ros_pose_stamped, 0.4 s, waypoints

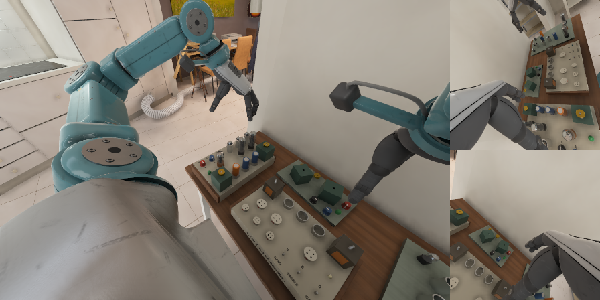R 406 50 345, 0 0 -100, 100 0 0, 96, tips 15 -12 123, 21 106 124, 4 106 125. L 368 388 325, -2 19 -98, -72 68 15, 96, tips 15 12 123, 21 -106 124, 4 -106 125. Base. Head 54 43. Camera 114 67 556, 42 59 -68, 81 -58 0
right_pose: {position: {x: 0.4064, y: 0.0501, z: 0.3445}, orientation: {x: 0.707, y: 0.707, z: 0.000, w: 0.000}}
right_gripper: {position: 0.0960}
right_thumb: {thumb_x: 0.0150, thumb_y: -0.0120, thumb_z: 0.1231}
right_index: {index_x: 0.0212, index_y: 0.1056, index_z: 0.1243}
right_middle: {middle_x: 0.0040, middle_y: 0.1063, middle_z: 0.1253}
left_pose: {position: {x: 0.3681, y: 0.3884, z: 0.3253}, orientation: {x: -0.391, y: 0.915, z: 0.093, w: 0.027}}
left_gripper: {position: 0.0960}
left_thumb: {thumb_x: 0.0151, thumb_y: 0.0120, thumb_z: 0.1231}
left_index: {index_x: 0.0212, index_y: -0.1056, index_z: 0.1243}
left_middle: {middle_x: 0.0041, middle_y: -0.1062, middle_z: 0.1253}
base: {forward: 0.0000, left: 0.0000, turn_left: 0.000}
head: {pan: 0.950, tilt: 0.753}

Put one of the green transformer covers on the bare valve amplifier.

right_pose: {position: {x: 0.4063, y: 0.0501, z: 0.3446}, orientation: {x: 0.707, y: 0.707, z: 0.000, w: 0.000}}
left_pose: {position: {x: 0.4240, y: 0.3518, z: 0.2619}, orientation: {x: -0.173, y: 0.984, z: 0.036, w: 0.009}}
base: {forward: -0.0001, left: -0.0002, turn_left: 0.000}
